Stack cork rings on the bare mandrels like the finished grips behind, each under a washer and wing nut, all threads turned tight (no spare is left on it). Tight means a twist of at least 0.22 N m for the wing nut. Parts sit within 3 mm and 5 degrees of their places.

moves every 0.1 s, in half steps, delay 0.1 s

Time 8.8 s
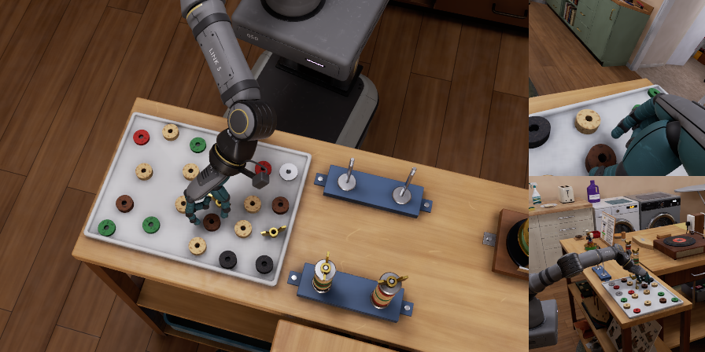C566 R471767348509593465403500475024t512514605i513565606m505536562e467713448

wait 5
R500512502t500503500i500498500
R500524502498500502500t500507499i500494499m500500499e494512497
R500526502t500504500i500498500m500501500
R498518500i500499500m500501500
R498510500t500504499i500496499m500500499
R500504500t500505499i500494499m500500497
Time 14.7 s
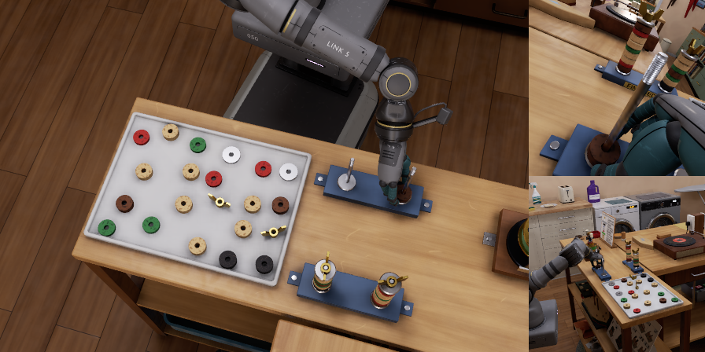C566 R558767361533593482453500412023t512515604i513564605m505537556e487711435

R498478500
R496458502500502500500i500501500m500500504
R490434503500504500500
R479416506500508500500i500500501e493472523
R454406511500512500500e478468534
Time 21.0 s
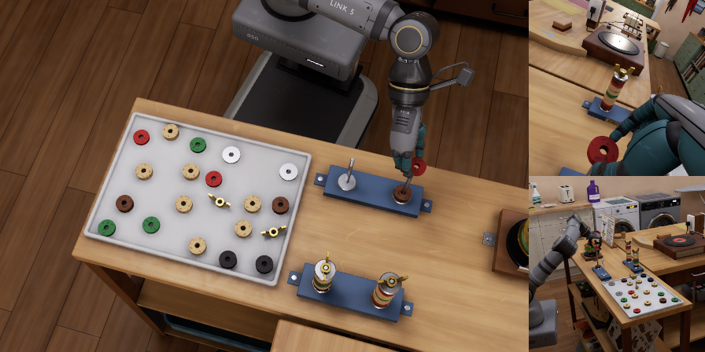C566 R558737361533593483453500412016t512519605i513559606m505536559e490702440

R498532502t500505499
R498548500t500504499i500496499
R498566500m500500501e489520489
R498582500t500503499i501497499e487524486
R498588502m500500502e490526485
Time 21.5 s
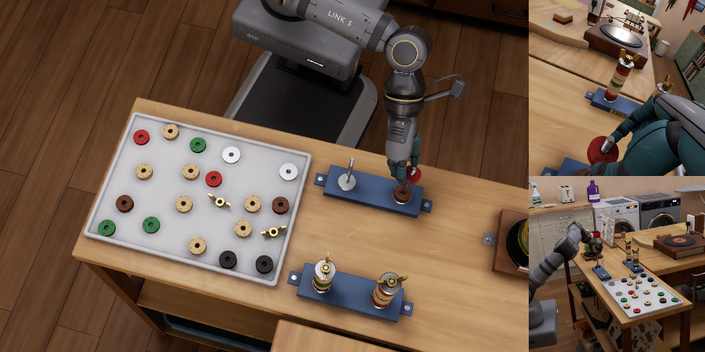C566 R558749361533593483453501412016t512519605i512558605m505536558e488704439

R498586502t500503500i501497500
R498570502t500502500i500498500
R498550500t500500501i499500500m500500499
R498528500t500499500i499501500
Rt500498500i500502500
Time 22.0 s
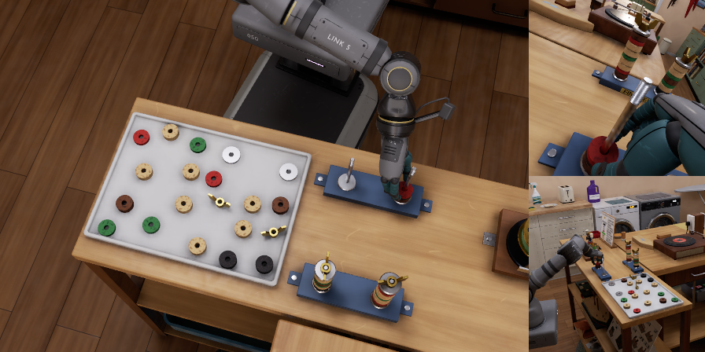C566 R558764361533593483453501412017t512518605i512559605m505536559e488708436

Rt500498500i500502500
Rt500497500i500503500
Rt500496500i500505500m500500502
Rm500500503
hold
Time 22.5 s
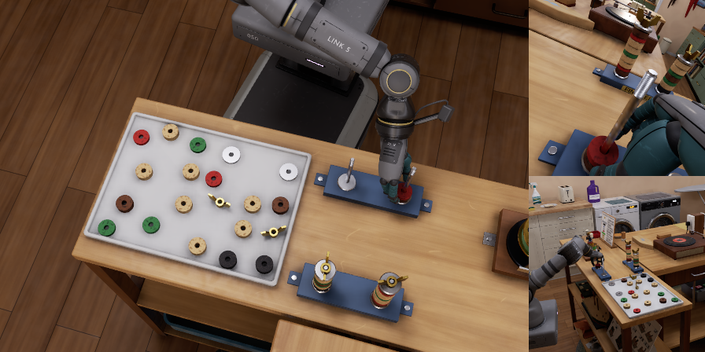C566 R558764361533593483453501412024t512514605i512565606m505536560e488708436

Rm500500502
R496486502t501499500
R494470499
R480450496500502498500
R465438492500504498500t500501500i500499500e482486518
R439434487500508500500e471486525
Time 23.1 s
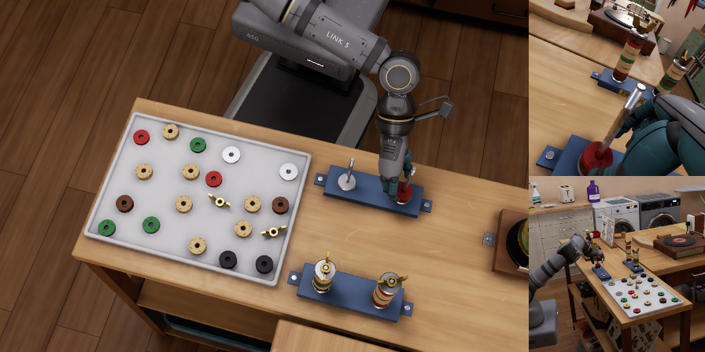C566 R556759360533593483453501412025t513513605i512566605m505536562e486706438

R417436485500512500500e466486530
R398448480500516500500e462488534
R390464477500518500500e460494534
R384480475500518500500e458500529
R382494474498516500500e461506526
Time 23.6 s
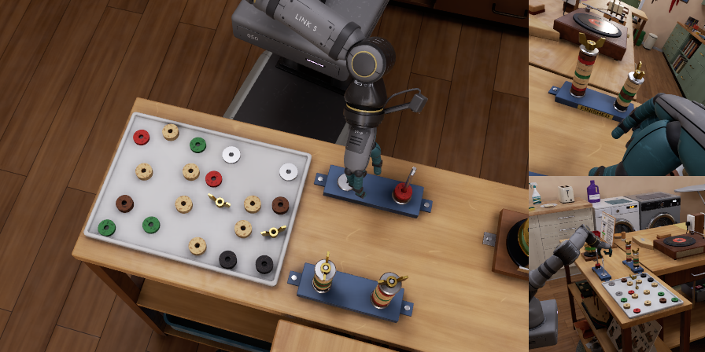C566 R536747356531593480444501417024t513514605i512565606m505536562e478704445

R382506474498516500500e461510524
R384516475500516502500e463514520
R386526475500518502500
R388536477500516500500
R392548478500516500500
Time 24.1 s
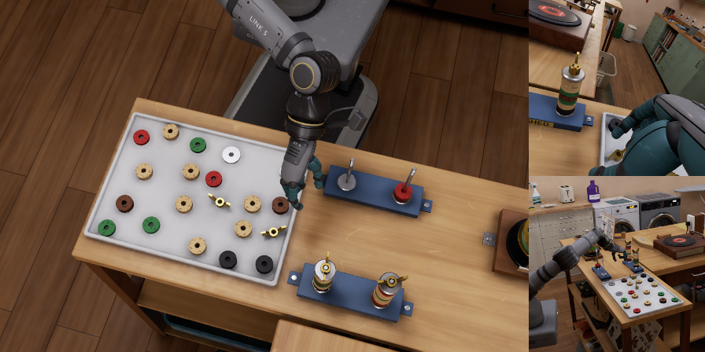C566 R510750350528593476433500425024t513514605i512565606m505536562e470707450

R396558478500516500500
R412564480500516500500e478532499
R423562483498512500500e478532498
R443552489498508500500e482528498
R460542493
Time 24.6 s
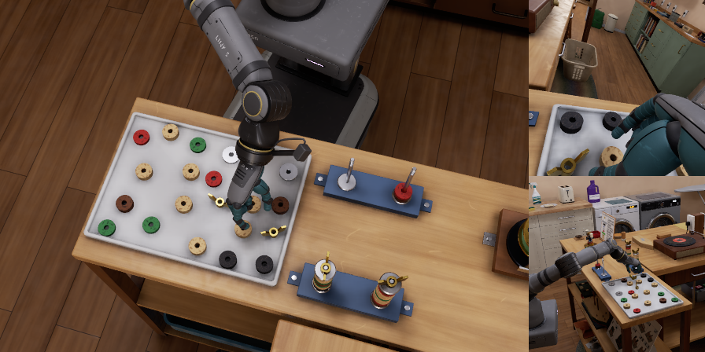C566 R489763346526593472426501433024t513514605i512565606m505536562e464713450

R478526496
hold
R496502500
hold
hold
R500512502502500502500t500502500i500498500
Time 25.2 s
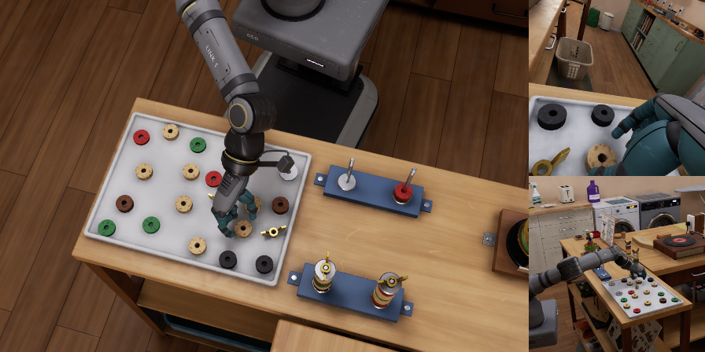C566 R485768345525593472425500434024t513514605i512565606m505536562e464715450

R502524502i501497500
R502526500t500506499i501494499m500500499
R502518500i500495500m500500501
Rm500501500
R500504502500502500500t500505499i500496499m500501498
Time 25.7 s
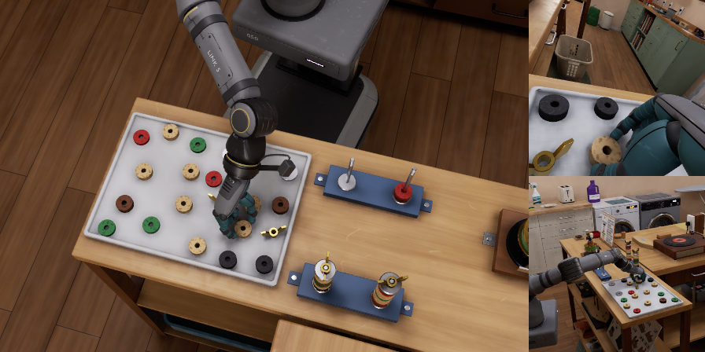C566 R485772345524593472425500434017t513518604i513560605m505536562e464716449

Ri501495499m500500497
Rt500505500i501494499
Rm500500497
hold
Rm500500498
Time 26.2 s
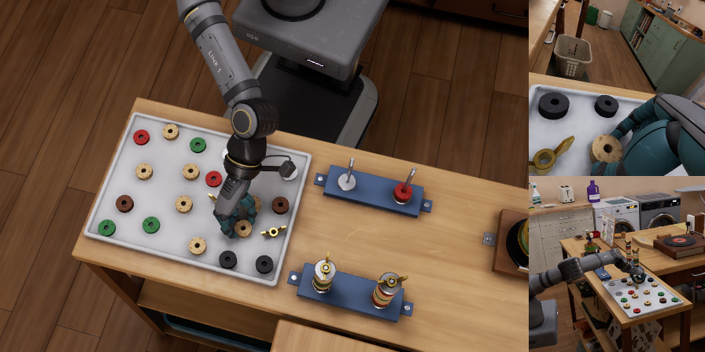C566 R485772345524593472424500435016t513519605i513559605m505537558e464716449

R500498500m500500498
R502490500
R506480503
R517460508500498500500
R534444516500494500500t500504499i500496499e505478513
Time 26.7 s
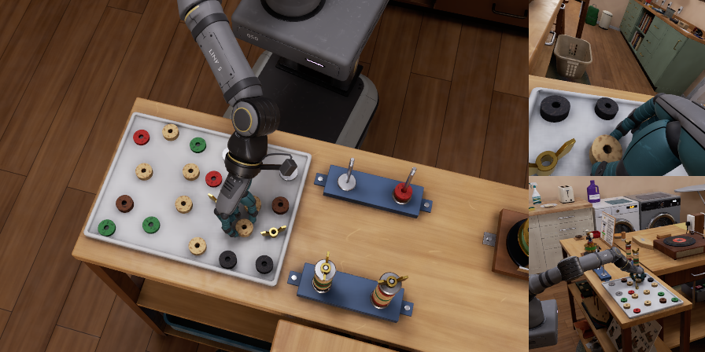C566 R486769345524593472425500434016t513519605i513559605m505537556e464714450

R555432526500490500500m500500501e508472515
R573426532500486500500t500503499i500497499e510466517
R586428538500484500500t500504499i500496499e517464514
R594430537500484500500i501495499e519466510
R598436537500482500500t501505499e522470504
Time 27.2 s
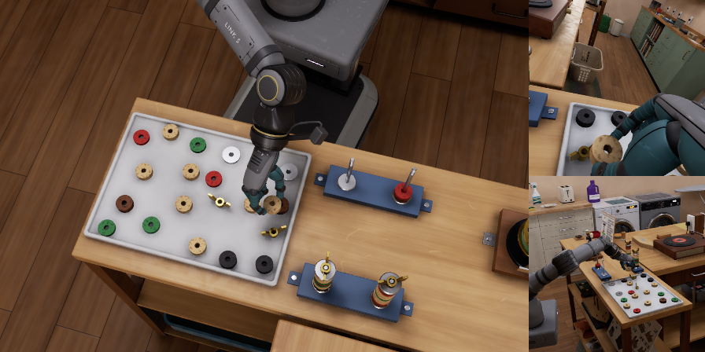C566 R503753352526593474432499427016t513519604i513559605m505537557e467707453

R599440535500482500500t500505499m500500499e524474499
R603446534502482500500
R605450530502484500500
R610454527500482498500
R610458523500482498500e541486476
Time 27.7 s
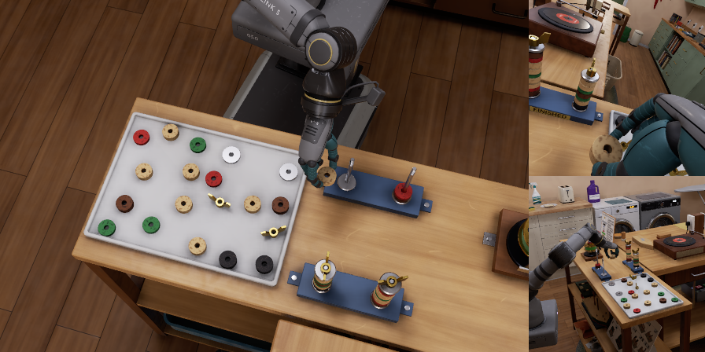C566 R527741360529593479442499419016t512519604i513559605m506537556e474701452

R613464517500482498500e546492469
R613472511500484500500e555496462
R606482504500486500500
R593490497500490500500
R571498492500494500500
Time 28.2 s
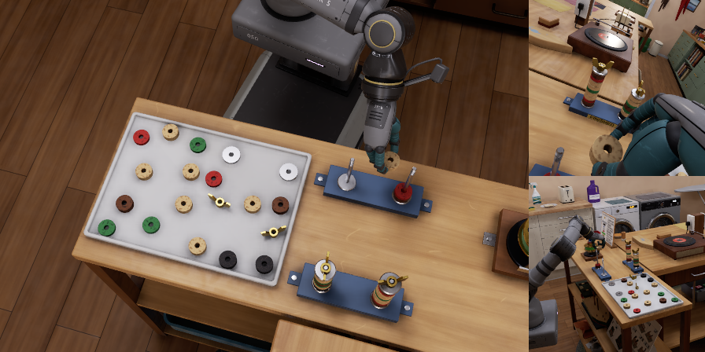C566 R552735362532593483452500412016t512519604i513559605m506537556e487700444

R549500492
R527500493
R508500497
R500500500
hold
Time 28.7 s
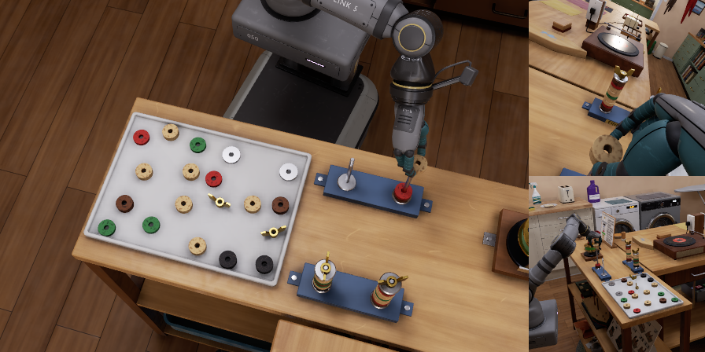C566 R559736361532593483453500412016t512519604i513559605m506537556e492700441

hold
R496504500500498498500
R496510498500498496500
R496518500
R496524500
R498538500e493512491
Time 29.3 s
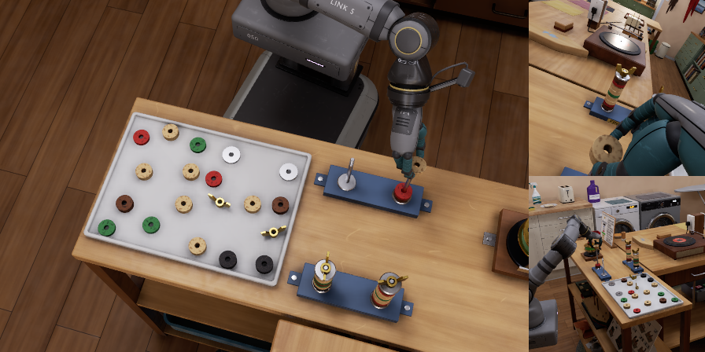C566 R559738360533593483454501411016t512519604i513559605m506537556e491701441

R498552500e491516489
R498570500t501505499e491520487
R498580502e493520487
R498582502e496520485
R498572502t501504500i500496500e498518486
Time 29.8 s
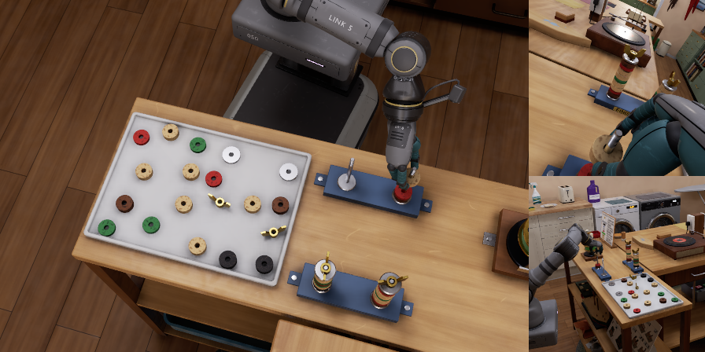C566 R558752360533593483454501411016t513519604i513559605m506537556e489705438

R498554502t500501500i500499500
R498536500t500499500i500501500
R498518500
Rt500498500i500502500
Rt500497500i500503500
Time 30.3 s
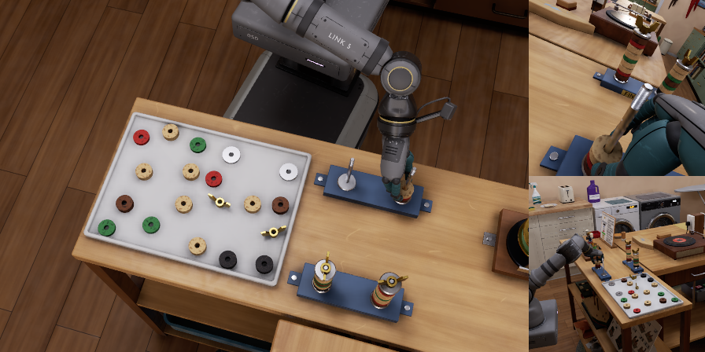C566 R558762360533593483454501411018t513518604i513561605m506537556e489707437

Rt500496500i500504500
Rt500496500m500500502
Ri500502500m500500504
R496494502m500500505
R489478505i500501500m500500504
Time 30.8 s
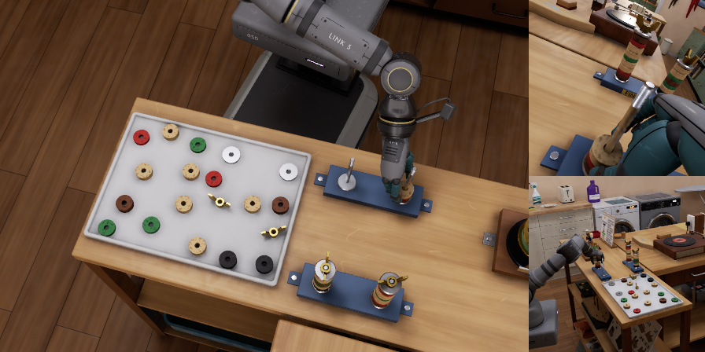C566 R558762360533593483454501411025t513513604i513565605m506537559e489707437

R481460508m500500503
R471440511500502500500
R454428513t500501500i500499500e472478535
R436420513e459480542
R418424511500502500500e450484549
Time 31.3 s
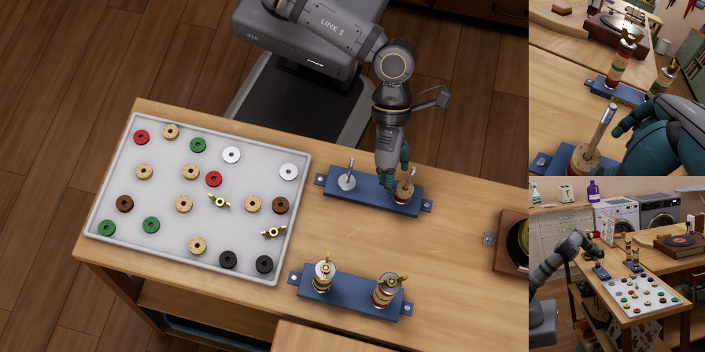C566 R552751362533593483453500412025t513513604i513565605m505537562e483702443

R403438507500502500500e446490550
R391460502500504500500e442500550
R384486495e440510546
R382508491e443518540
R385528489500502500500e446526536
